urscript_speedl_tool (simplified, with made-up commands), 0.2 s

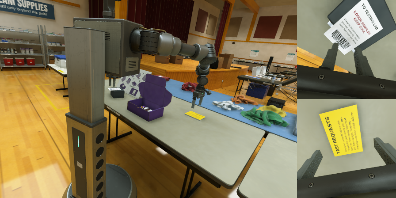R 439 419 1150, 0 100 0, -70 0 -71, 110. L -309 396 1419, 0 100 0, 90 0 -43, 34. Base. Camera 1319, 4 33 94, 99 -11 0

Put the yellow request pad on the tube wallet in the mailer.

right: speedl(in_tool([0.069, -0.025, 0.011, 0.00, 0.00, 0.00]), a=5)
right: rq_move(0)
left: speedl(in_tool([0.000, 0.000, 0.000, 0.00, 0.00, 0.00]), a=5)
left: rq_move(175)
set_base([0.000, 0.000, 0.00])
